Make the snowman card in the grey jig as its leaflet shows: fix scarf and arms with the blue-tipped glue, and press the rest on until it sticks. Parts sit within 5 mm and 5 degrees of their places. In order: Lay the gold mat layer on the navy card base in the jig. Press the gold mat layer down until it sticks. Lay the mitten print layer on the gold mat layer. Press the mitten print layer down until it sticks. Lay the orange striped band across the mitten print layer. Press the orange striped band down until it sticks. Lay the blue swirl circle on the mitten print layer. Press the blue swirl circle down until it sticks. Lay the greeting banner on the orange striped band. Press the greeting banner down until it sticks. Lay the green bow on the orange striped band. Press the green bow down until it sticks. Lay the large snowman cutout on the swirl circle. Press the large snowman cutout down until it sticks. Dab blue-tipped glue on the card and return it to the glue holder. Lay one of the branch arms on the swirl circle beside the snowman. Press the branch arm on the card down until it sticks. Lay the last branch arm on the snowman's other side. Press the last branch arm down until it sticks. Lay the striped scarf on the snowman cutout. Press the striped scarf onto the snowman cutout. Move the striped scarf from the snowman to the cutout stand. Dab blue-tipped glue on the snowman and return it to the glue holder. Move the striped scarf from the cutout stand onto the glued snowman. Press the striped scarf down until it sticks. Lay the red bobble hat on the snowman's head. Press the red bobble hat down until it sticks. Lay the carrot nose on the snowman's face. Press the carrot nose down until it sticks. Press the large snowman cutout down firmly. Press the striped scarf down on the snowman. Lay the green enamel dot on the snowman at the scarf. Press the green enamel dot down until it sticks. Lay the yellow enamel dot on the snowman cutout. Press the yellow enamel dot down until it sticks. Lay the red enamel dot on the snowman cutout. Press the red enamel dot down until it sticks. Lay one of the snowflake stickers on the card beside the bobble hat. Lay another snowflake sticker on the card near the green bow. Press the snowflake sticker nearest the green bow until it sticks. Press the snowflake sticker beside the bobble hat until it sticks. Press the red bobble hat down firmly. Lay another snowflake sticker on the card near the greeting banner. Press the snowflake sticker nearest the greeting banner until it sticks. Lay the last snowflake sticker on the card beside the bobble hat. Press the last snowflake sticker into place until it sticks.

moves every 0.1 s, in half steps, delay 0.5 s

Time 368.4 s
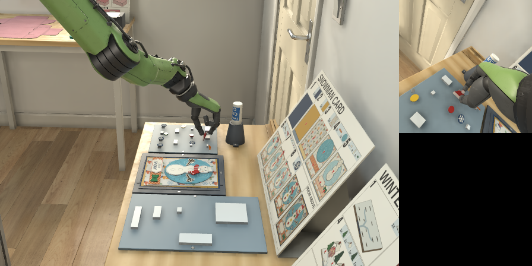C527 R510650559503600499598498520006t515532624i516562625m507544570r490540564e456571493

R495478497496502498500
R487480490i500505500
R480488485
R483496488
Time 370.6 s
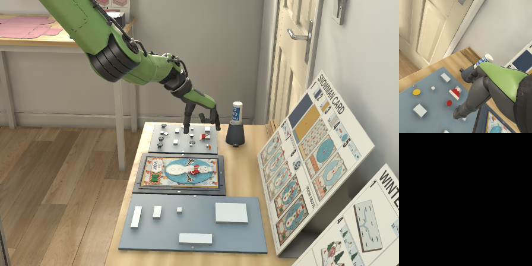C527 R507646557504600497598497519061t515495625i515600625m507544574r490540566e457571488

R465496504508528507500t500511501i500483497
R458494505509534508500t500513501i500488494
R455494505509536508500i500489483
R455494505509538508500i500491486
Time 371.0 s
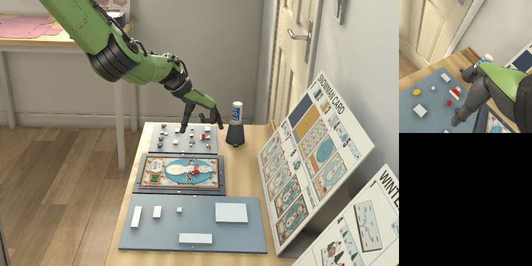C527 R507646557503600497598497519072t515488623i515605623m507544574r490540566e457571488

R457496506506536508500t500501497i500497492
R454496506506536508500t500505493i500499498
R454496506506538508500t500510485i500499499
R454498506506538508500t501511485i500499500
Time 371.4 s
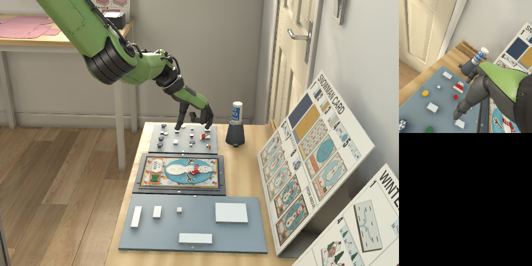C527 R500645558499600503600501497048t515502627i515586620m507544574r490540566e455572489

R455500507505538506500t501509497i501494498m500500499r500500499
R454502506503536508500t499496503i500499500m499500500r500500501
R454506506502538506500t500500497r500500501
R454508506501538507500t500505496i501496499m500500499r500500499
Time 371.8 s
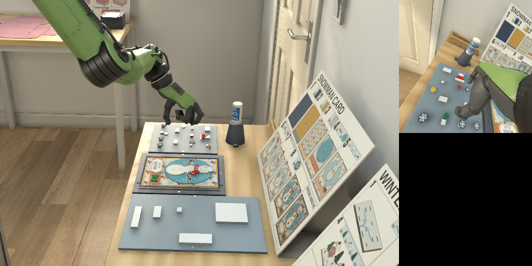C527 R490644559495599510596508472038t515507621i516578608m507544574r490540566e451575491

R455508507499538506500t500500495i500502500m500500501r500500499
R452508507499538506500t499500500i500499500m501500500
R452508507497538505500t500498498i499504501m500500501r500500501
R449508507497536505500
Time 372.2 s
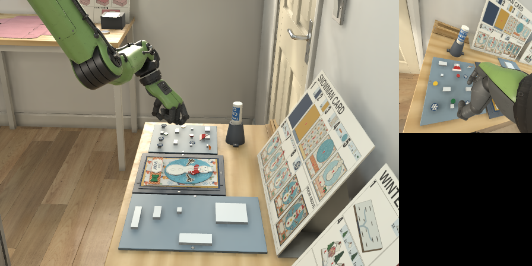C527 R481644560494599515584513448030t516514614i516575607m506544574r490540566e446578495

R457508506495532504500t501500498
R465506504497526502500
R480504503
hold
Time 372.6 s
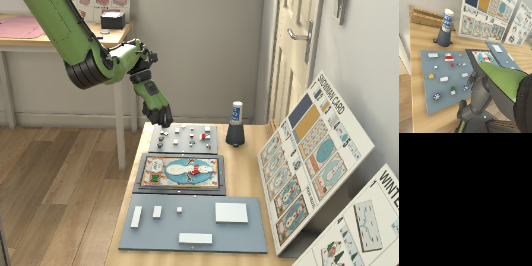C527 R471646562494598516566516427028t515516609i516575607m506543574r490540565e440581501

hold
R500500500500500500500
B501500499
B507500492
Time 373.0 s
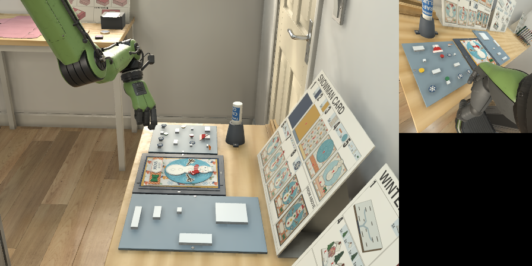C527 R463647563495599515549515414029t516516607i516577608m506544574r490540566e435582507

B519500477
B533499458
B545497441
R504504505 B554496431
R503502500 B560496427
